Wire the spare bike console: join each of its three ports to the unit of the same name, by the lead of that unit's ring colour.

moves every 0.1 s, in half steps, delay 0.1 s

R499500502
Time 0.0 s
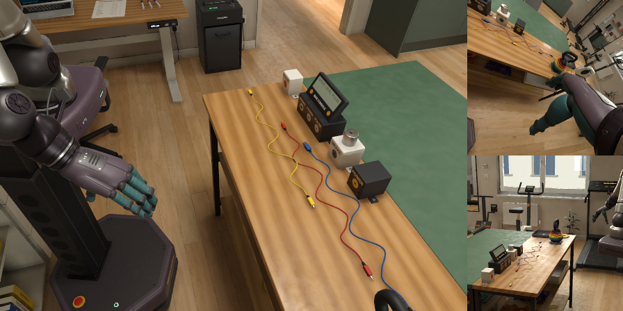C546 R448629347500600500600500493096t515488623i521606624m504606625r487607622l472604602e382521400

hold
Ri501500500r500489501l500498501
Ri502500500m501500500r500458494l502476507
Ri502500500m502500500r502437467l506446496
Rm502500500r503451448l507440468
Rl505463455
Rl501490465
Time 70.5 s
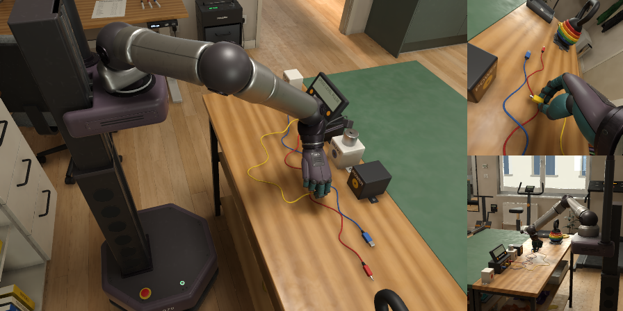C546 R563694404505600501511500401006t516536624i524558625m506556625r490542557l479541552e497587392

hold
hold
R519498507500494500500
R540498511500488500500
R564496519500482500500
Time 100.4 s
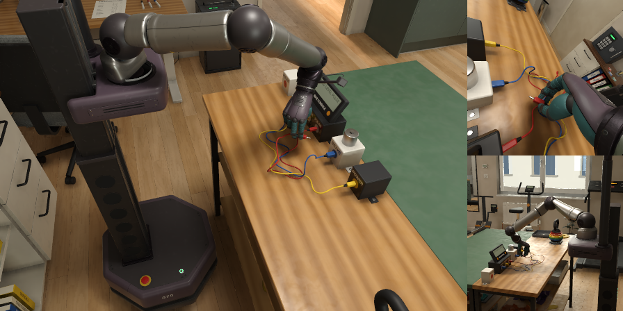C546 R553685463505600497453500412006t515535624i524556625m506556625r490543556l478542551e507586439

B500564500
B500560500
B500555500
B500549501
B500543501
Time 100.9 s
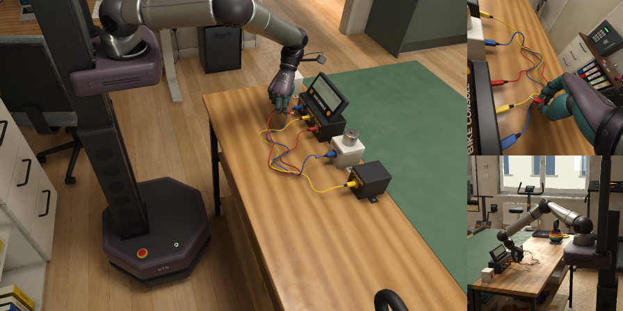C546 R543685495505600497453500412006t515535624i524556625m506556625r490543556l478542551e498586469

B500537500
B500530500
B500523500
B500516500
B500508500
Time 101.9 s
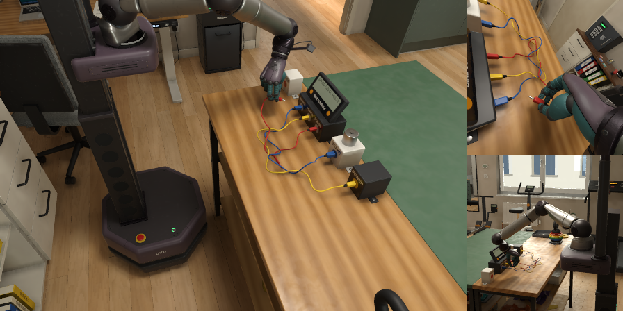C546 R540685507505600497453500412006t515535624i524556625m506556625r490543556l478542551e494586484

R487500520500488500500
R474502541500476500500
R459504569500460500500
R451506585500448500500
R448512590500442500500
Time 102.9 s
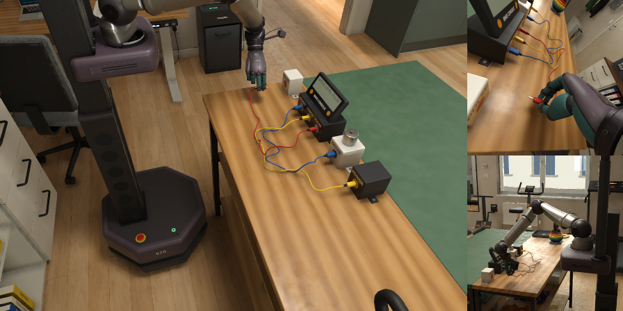C546 R525691534505600501510500400006t515535624i524556625m507556625r490543556l478542551e496583496

R482520529500480500500
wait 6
R499500497
hold
hold
R519498500
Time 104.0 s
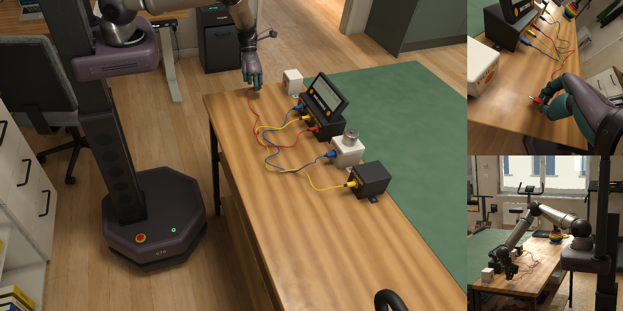C546 R524694537505600501516500401006t515535624i524556625m507556625r490543556l478542551e497585498

R542498505499502502500
R566498511
R579498514498502503500
R579498517
R570498516
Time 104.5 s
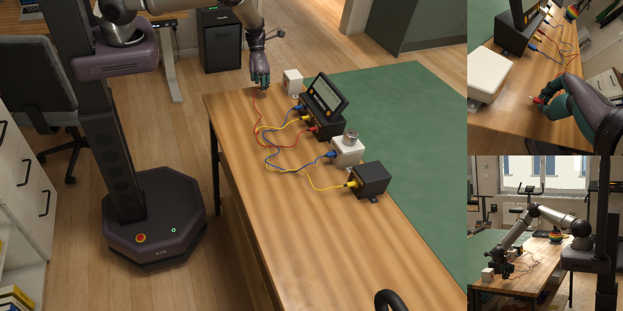C546 R536694539503600500515500401006t515535624i524556625m507556625r490543556l478542551e498588502

R557498515
R543498511
R531498508
R523498505
R517498503
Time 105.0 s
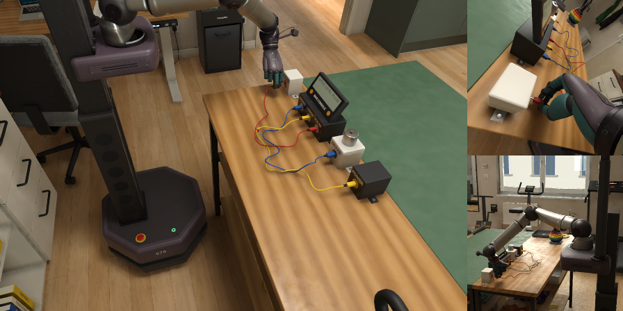C546 R545693541503600500515499401006t515535624i524556625m507556625r490543556l478542551e499591507

R512498503
R509498501
Rt503517494m499490495
Rt504519493i498491497m499489495
Rt505521492i498490496m499488494
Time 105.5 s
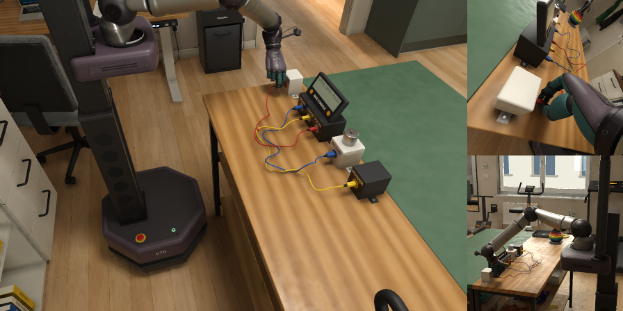C546 R546693541503600500515499401006t514535624i523556625m507556625r490543556l478542551e499592507

hold
hold
R507496504501502498500t506532484i497485493m498482490l500500501
R510496506501506498500t508542475i496479490m497477486
R514494509501510498500t509542474i495479489
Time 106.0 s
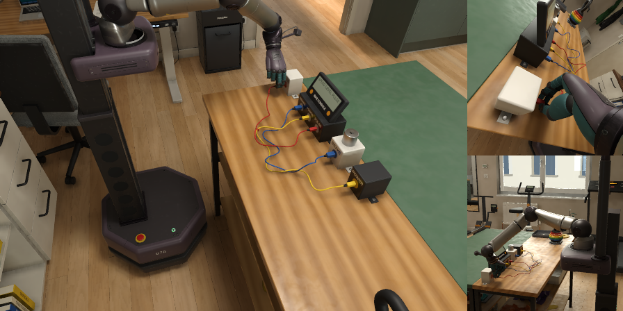C546 R547693542503600500514499401004t513537623i522556625m506556625r490543556l478542551e499592508

R515494510501512498500t508542474i496477488l501500500
R518494509501512498500t508542475i495476488
R523494512501512498500t508542475m498476486
R526496512501510498500
R528496513502508497500
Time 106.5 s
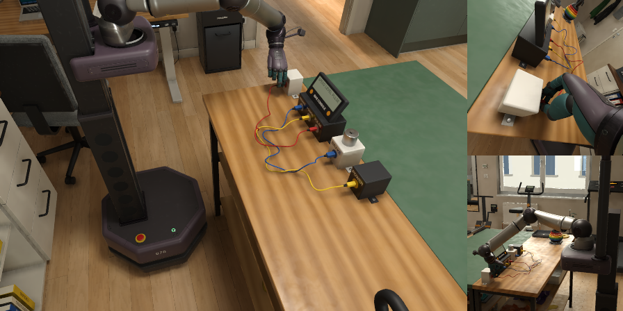C546 R549693543502600499506499400003t512538623i524556626m506557626r490543556l478542551e500595511

hold
hold
hold
hold
R504498500t510542475i494475488m499473485
R493498493t508533483i495481491m499479489
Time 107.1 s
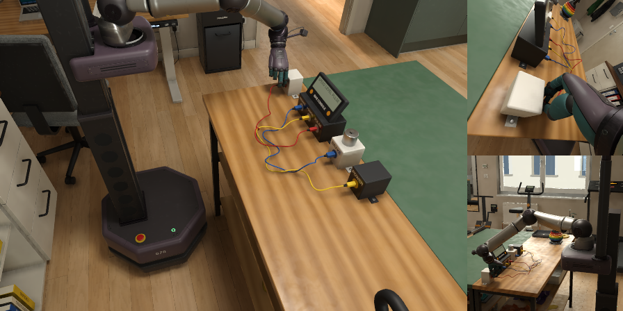C546 R549693543502600499503499400003t511538623i524556626m505558626r490543556l478542551e500596512

R491500492t502512496i499493498m500492497
R494500494t499499500i500501500m500501500
Rt499498499i500504500m499504500
Rt499497499i500505499m499506500
Rt501491500i500510499m500509499r500499502l500498502
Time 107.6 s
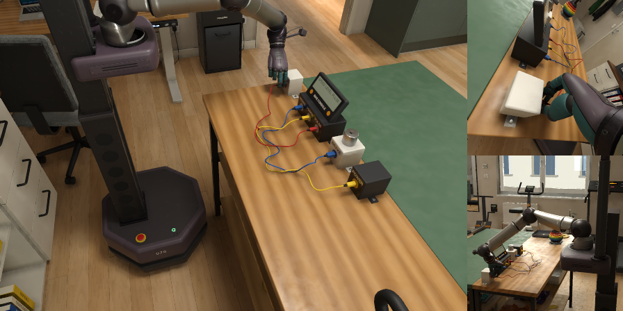C546 R549693543503600500504500400012t511534623i525560625m505563626r490543556l478542551e500594510

Rt503490501i499508500m500506499r500498506l500499503
Rt503494501m501503499r500500505l501498505
Rt502499501i499501500m501500500r500499503l500499503
Rr500500502
Rm500499500r500500502l500500502
Rr500500502
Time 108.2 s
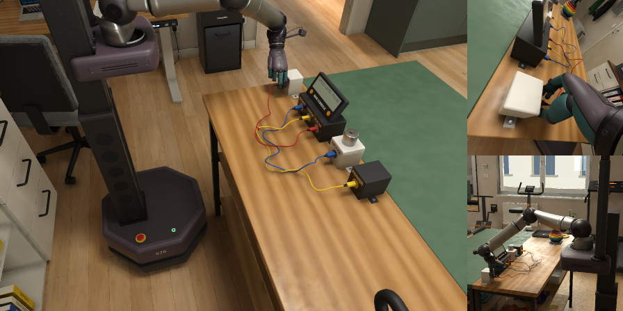C546 R548693542504600500504500400024t515527624i524567625m506566625r490541564l478540558e500594510

Rr500500502
Rr500500502l500500502
Rr500500502
Rr500499501
Rl501499501
R492486497t500490500i500510500m500510500
R481462493e497478482
R465444488500492500500m500508500
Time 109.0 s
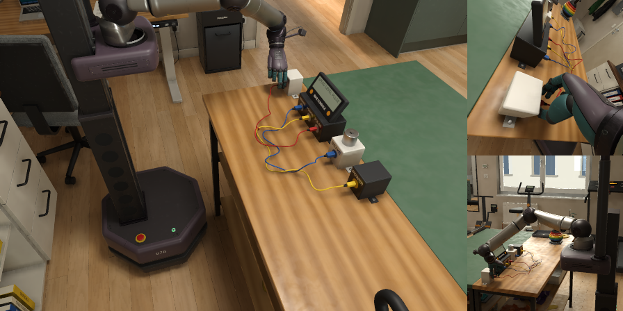C546 R547690542504600500504500400041t514519624i524575625m506575625r490540566l479539560e499593509

R445436482501478498500
R424436478501462498500
R402440472502450497500
R393444468502446497500
R393448468502446497500
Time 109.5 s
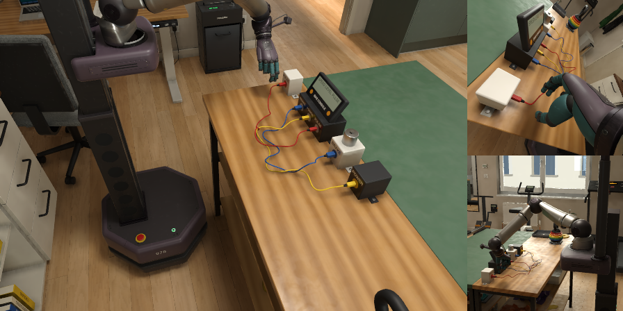C546 R531678537506600502532500405044t514517624i524576625m506577625r490540566l479539560e494576496

R407456472501452498500e455428443
R424466478501462498500e462446455
R446476485500474500500e474466467
R468486491e485480483
hold
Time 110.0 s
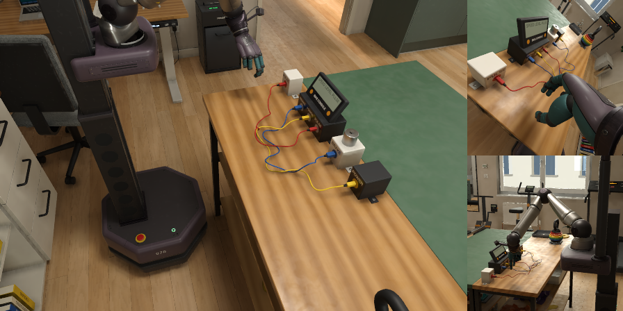C546 R519673534506600504552500414044t514517624i524576625m506577625r490540566l479539560e487565488

R495498497500498500500
hold
hold
hold
hold
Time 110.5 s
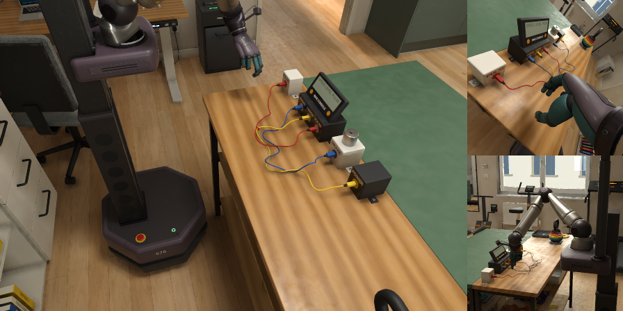C546 R518672533506600504552500415044t514517624i524576625m506577625r490540566l479539560e487564487

hold
hold
hold
hold
hold
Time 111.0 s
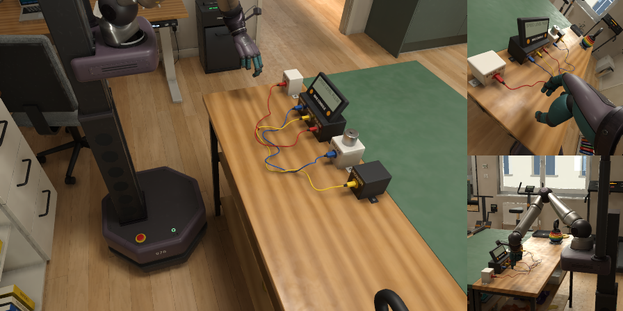C546 R518672533506600504552500415044t514517624i524576625m506577625r490540566l479539560e487564487

done
